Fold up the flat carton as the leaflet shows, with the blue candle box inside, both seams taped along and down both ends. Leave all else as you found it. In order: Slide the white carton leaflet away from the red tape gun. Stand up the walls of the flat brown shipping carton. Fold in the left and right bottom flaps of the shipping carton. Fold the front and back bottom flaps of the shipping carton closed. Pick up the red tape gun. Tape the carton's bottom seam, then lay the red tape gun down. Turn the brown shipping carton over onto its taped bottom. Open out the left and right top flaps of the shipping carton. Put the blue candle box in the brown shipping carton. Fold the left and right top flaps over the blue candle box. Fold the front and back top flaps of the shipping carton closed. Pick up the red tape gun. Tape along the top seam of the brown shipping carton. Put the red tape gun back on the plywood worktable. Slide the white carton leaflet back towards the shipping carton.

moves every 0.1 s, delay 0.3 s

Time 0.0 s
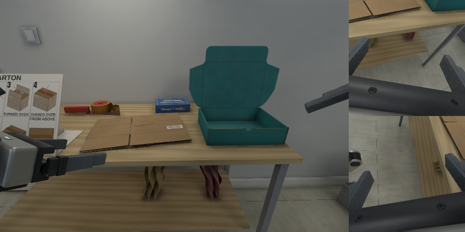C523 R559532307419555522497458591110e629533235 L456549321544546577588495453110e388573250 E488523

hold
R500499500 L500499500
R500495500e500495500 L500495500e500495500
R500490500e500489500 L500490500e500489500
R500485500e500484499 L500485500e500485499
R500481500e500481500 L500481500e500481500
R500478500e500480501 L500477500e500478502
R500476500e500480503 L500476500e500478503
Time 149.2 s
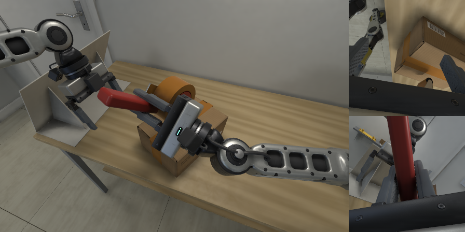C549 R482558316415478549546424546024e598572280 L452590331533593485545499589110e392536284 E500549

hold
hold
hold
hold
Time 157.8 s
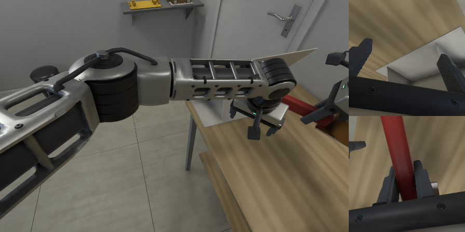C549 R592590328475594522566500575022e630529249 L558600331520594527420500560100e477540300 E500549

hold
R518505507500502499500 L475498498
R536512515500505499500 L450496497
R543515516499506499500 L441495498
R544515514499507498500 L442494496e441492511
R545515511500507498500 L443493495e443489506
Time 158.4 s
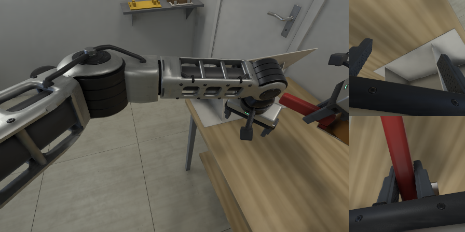C548 R597592331475594523568500574022e630529249 L550600330520594527420500560100e472540302 E500549

R544515509500507499500 L442494494
R544516506499508499500 L442493494
R544517502499509498500 L442492494
R543519497500509498500 L443491493
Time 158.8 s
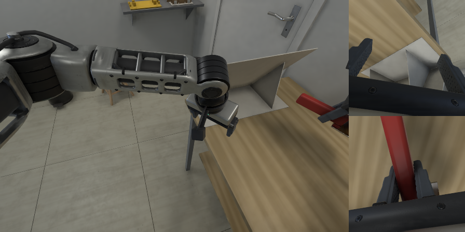C549 R616599337477594525575500567022e629530252 L525597328521594527420500560100e445537307 E500549

R541521491500509499500 L443490492e447489481
R537524485499510499500 L443489491
R533527479499510498500 L444487489
R527528474499509498500 L446483486
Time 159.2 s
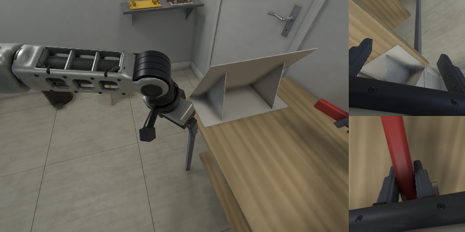C549 R635608337481594528583500556022e628532256 L500593325521594527420500560100e420535303 E500549

R521529470499509499500 L448480484
R516531468499508499500 L448480484
R512531469499507499500 L451481485
R506528481 L470488490
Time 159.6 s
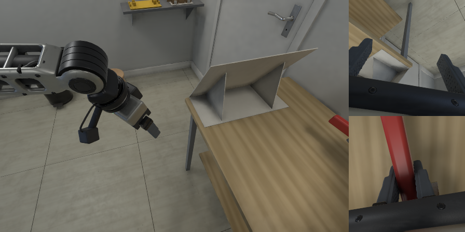C549 R647619329484594530589500545022e629536253 L479588320521594527420500560100e397531290 E500549

R503525493 L490496496
R501520500e496509515
R500514500499500500528
R500506500
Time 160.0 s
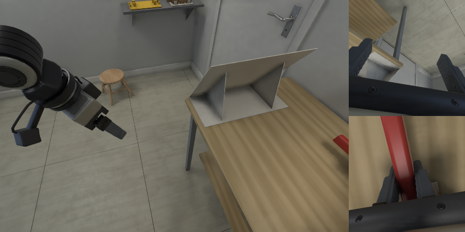C548 R653634318487594532593500536022e629539250 L460580314521594527420500560100e382528272 E500549

hold
hold
R501496499500500499510
R503477492
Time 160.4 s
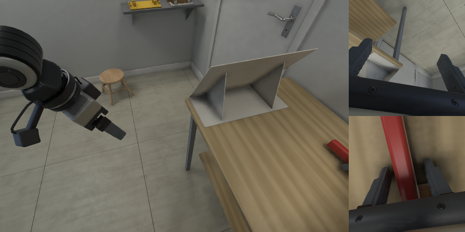C548 R653639318487594531593501536050e628542255 L460581314520594527420500560100e382528272 E500549

R502459488500501501500
R484457497498507505500
R462463511495512508500
R453467520493515508500
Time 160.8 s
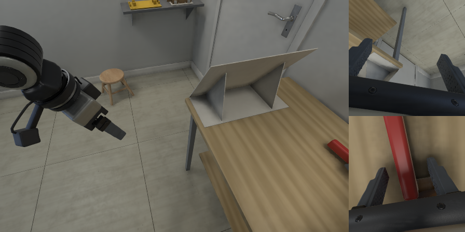C549 R654633315488594531593500536060e629539251 L460581314520594527420500560100e382528272 E500549

R453469522493517508490
R454470522493519507500
R454471524493521505500
R455473528494523504500
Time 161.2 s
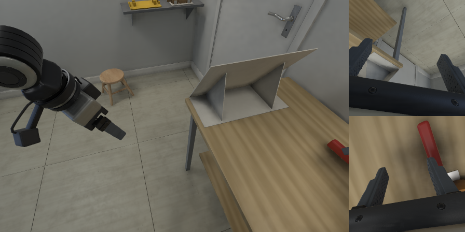C549 R638616320484595527598512518060e631533242 L460581314520594527420500560100e382528272 E500549

R457474531496525503500
R459475534497526501500
R461476537499527500500e490493537
R463477539501528501500e487491539
